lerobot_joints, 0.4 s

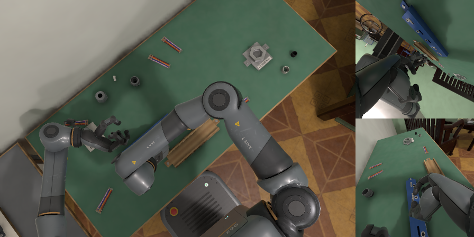R joints 86 28 -95 99 -116 102 42, 471 -46 75, 70 -2 -71, -36 -88 -32, 7, tips 17 29 108, 25 60 110, 6 44 66, -13 42 58. L joints 60 40 -74 57 -24 94 -51, 533 1 178, -10 -99 11, 87 -3 49, 16, tips 17 -24 107, 26 -68 109, 6 -44 75, -13 -41 66. Torso joints 623. Camera 317 -59 1057, 14 -11 -98, -62 -78 -1
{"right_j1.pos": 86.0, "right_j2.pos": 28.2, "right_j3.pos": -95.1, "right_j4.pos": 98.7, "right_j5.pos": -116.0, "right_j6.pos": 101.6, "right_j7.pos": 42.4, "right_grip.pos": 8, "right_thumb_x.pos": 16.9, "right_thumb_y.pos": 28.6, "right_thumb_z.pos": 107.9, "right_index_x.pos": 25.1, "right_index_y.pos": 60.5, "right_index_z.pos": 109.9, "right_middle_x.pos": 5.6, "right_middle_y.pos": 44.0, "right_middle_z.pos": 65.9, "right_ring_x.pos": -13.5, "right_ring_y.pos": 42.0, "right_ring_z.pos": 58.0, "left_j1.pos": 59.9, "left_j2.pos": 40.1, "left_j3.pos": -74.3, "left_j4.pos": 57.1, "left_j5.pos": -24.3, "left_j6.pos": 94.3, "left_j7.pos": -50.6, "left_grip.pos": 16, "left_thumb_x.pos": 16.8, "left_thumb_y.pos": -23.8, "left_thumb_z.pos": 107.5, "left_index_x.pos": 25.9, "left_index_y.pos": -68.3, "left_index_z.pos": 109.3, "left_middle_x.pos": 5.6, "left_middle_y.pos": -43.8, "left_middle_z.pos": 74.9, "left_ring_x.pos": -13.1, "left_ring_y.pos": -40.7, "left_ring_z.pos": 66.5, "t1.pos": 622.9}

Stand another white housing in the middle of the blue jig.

{"right_j1.pos": 87.8, "right_j2.pos": 17.7, "right_j3.pos": -104.2, "right_j4.pos": 91.8, "right_j5.pos": -121.8, "right_j6.pos": 98.9, "right_j7.pos": 34.3, "right_grip.pos": 0, "right_thumb_x.pos": 17.9, "right_thumb_y.pos": 33.4, "right_thumb_z.pos": 105.8, "right_index_x.pos": 25.2, "right_index_y.pos": 55.6, "right_index_z.pos": 107.7, "right_middle_x.pos": 5.6, "right_middle_y.pos": 44.0, "right_middle_z.pos": 65.8, "right_ring_x.pos": -13.3, "right_ring_y.pos": 42.1, "right_ring_z.pos": 58.6, "left_j1.pos": 59.9, "left_j2.pos": 39.8, "left_j3.pos": -74.4, "left_j4.pos": 56.7, "left_j5.pos": -24.3, "left_j6.pos": 94.3, "left_j7.pos": -50.8, "left_grip.pos": 17, "left_thumb_x.pos": 16.8, "left_thumb_y.pos": -23.7, "left_thumb_z.pos": 107.5, "left_index_x.pos": 25.9, "left_index_y.pos": -68.2, "left_index_z.pos": 108.5, "left_middle_x.pos": 5.6, "left_middle_y.pos": -43.9, "left_middle_z.pos": 74.2, "left_ring_x.pos": -13.2, "left_ring_y.pos": -40.7, "left_ring_z.pos": 66.6, "t1.pos": 625.3}
